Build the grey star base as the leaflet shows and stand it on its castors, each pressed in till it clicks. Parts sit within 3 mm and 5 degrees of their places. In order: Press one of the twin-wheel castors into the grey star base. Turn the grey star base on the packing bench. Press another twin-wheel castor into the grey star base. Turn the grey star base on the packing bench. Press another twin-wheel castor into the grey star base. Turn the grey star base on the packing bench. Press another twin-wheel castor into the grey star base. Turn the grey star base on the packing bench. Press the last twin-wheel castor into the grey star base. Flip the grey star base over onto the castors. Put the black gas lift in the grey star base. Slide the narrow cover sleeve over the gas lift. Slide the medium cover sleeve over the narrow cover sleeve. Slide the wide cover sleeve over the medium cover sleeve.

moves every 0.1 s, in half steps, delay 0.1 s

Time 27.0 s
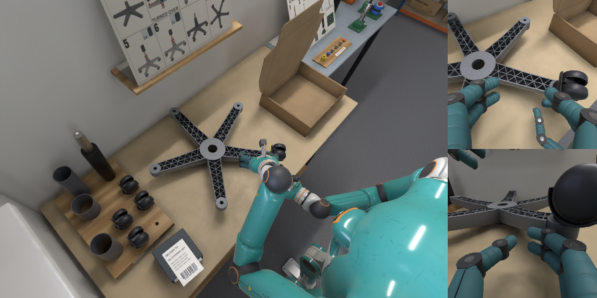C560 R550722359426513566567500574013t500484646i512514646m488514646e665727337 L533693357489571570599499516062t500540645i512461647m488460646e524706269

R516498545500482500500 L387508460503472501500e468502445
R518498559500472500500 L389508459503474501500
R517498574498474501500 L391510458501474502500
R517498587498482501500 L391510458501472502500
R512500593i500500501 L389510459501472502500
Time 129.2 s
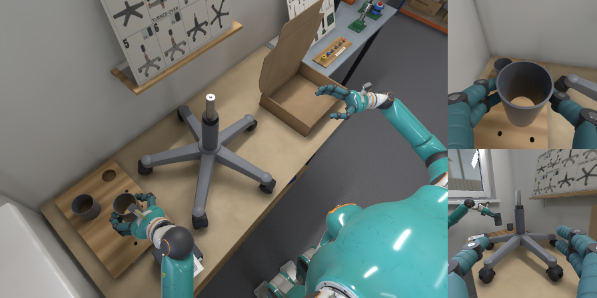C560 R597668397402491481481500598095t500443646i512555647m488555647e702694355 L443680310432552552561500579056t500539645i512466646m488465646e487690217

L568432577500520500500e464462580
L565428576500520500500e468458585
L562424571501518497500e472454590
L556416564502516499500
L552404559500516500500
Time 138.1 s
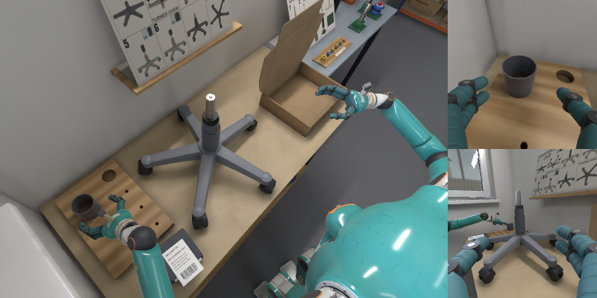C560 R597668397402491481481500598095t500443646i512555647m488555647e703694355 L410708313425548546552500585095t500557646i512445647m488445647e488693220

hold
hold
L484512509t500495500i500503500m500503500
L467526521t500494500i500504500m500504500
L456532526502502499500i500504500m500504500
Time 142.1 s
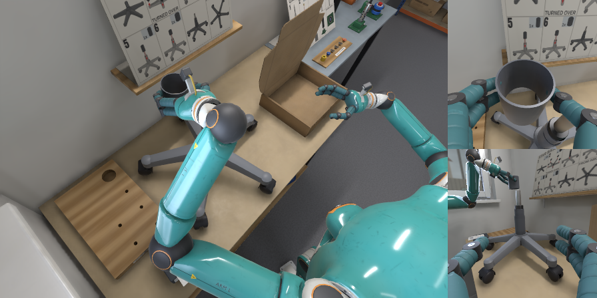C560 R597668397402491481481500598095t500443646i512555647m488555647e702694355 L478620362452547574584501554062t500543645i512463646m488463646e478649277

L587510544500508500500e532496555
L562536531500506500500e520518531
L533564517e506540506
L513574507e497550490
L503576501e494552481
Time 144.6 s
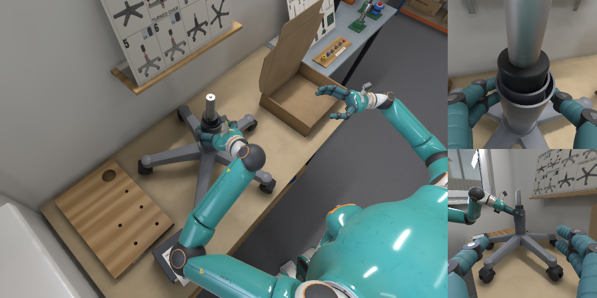C560 R597669397402491481481501598095t500443646i512555647m488555647e703694355 L498674372457550576587500549062t500543645i512463646m488463646e485680274

L503564501
L502550499
L502534499
L500518500
hold
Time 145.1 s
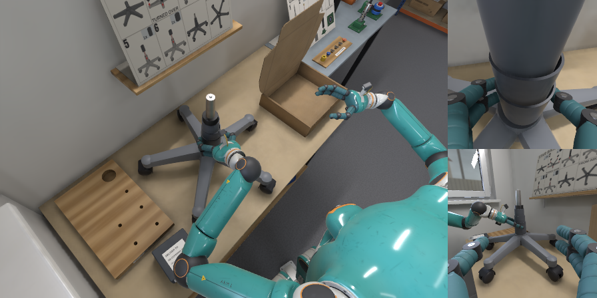C560 R597668397402491481481500598095t500443646i512555647m488555647e703694355 L499689372457550576587500549063t500543645i512463646m488463647e487688269

hold
L496502499
L493502498
L493502498500500500500
hold
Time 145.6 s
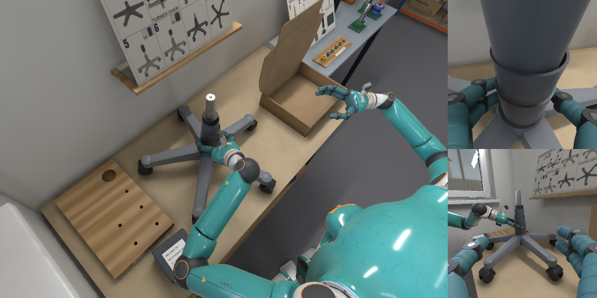C560 R597668397402491481481500598095t500443646i512555647m488555647e703694354 L498690372457549576587499549063t500543645i512463646m488463647e487688268

hold
hold
L497502499
L495502497
hold
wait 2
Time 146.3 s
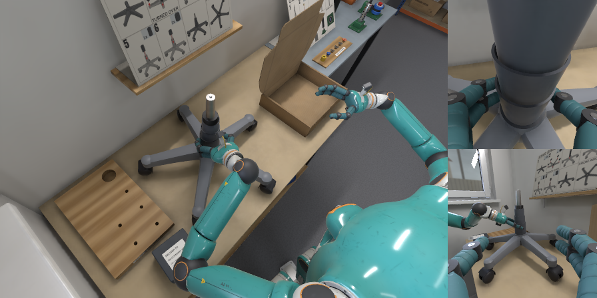C560 R597668397402491481481500598095t500443646i512555647m488555647e703694355 L497690372458549576587499549063t500543645i512463646m488463647e486688268

Lt500491499i500507499m500507499
L500502500500498500500t500501500i500501500m500501500
Lt500501500i500498500m500498500
L500500500500498500500t500502500i500497500m500497500
Lt500503500i500496500m500496500
L501498497500498500500t500507500i500490500m500490500
L509494482t500513500i500484500m500484500
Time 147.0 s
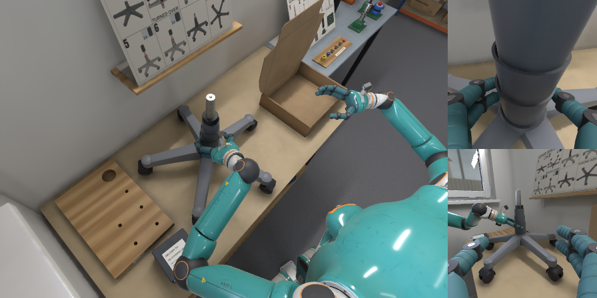C560 R597668397402491481481501598095t500443646i512555647m488555647e703694355 L497690372456549575586499551071t500547645i512459646m488459647e487689268

L518488465t500509500e494496487
L524482451e490494482
L525472444e488492483
L510454453500502500500e484480488
L494440468e481468491
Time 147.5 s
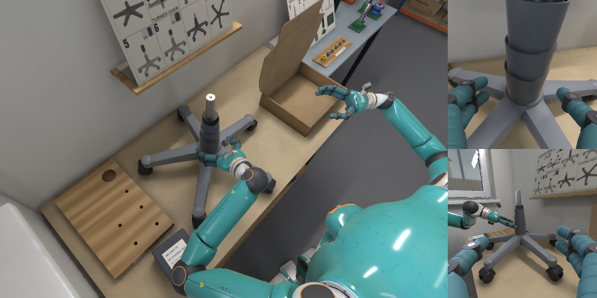C560 R597669397402491481481501598095t500443646i512555647m488555647e703694355 L502684360456549575586499551096t500557645i512444647m488445647e484686264

L488446483500502500500
L489462491
L492484496497502499500
hold
hold
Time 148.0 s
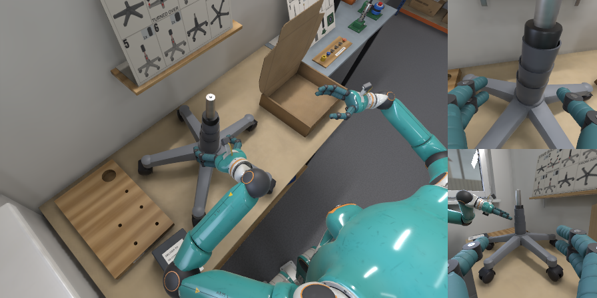C560 R597669397402491481481501598095t500443646i512555647m488555647e702694354 L500674356458550576587499549096t500557645i512444646m488445647e481681263

hold
L486498490500494500500
L470498476500490500500
L456498467500486500500
L453500462500484500500e486492462
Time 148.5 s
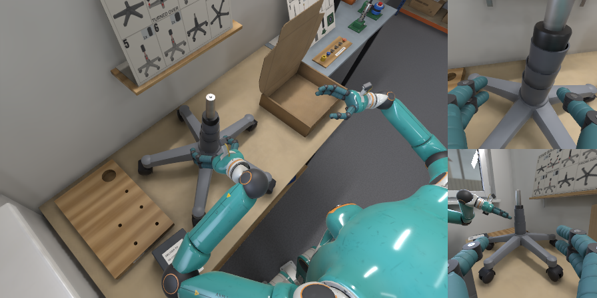C560 R597668397402491481481501598095t500443646i512555647m488555647e702694354 L497674354455550574585499552096t500557645i512444646m488444647e481681261

L461498468500486500500
L473498479500490500500
L487498492
hold
hold
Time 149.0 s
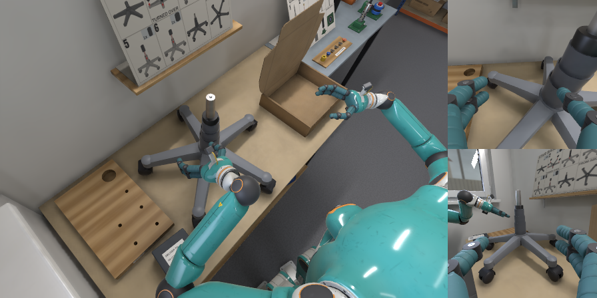C560 R597668397402491481481500598095t500443646i512555647m488555647e703694355 L488673347448550569580499561096t500557645i512444646m488444647e478680254

L500500500
L497500499
L486500490500496500500
L470500478500494500500
L459500469500492500500
L455500464500490500500e492486452
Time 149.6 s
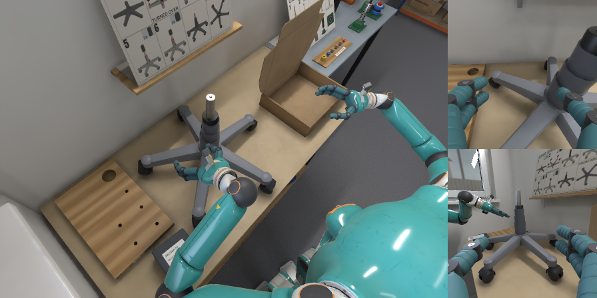C560 R597668397402491481481500598095t500443646i512555647m488555647e703694355 L483673344446550568578499563096t500557645i512444646m488444647e478680249

L464500471500492500500
L476498482501494502500
L487500492
hold
hold
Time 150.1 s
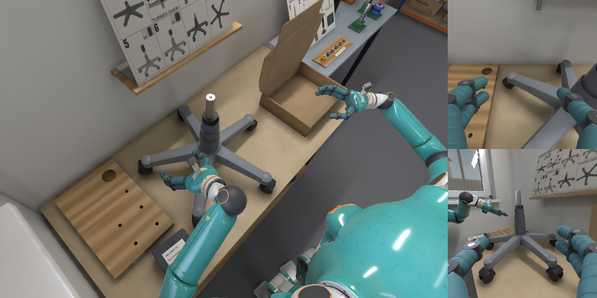C560 R597668397402491481481500598095t500443646i512555647m488555647e703694355 L476673338442549565574499567096t500557645i512444646m488444647e477678242

hold
hold
hold
hold
hold
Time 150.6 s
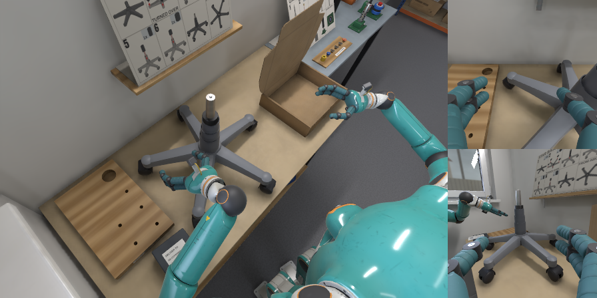C560 R597668397402491481481500598095t500443646i512555647m488555647e703694355 L476673338442549565574499567096t500557645i512444646m488444647e477678242

hold
hold
hold
hold
hold
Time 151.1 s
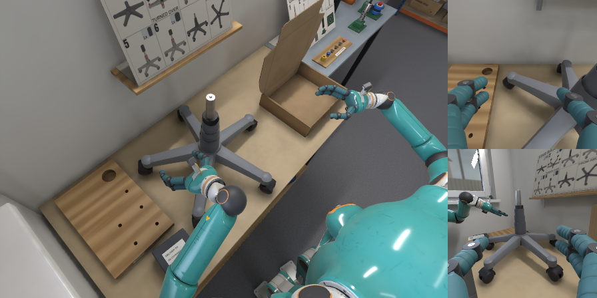C560 R597668397402491481481500598095t500443646i512555647m488555647e703694355 L476673338442549565574499567096t500557645i512444646m488444647e477678242

done
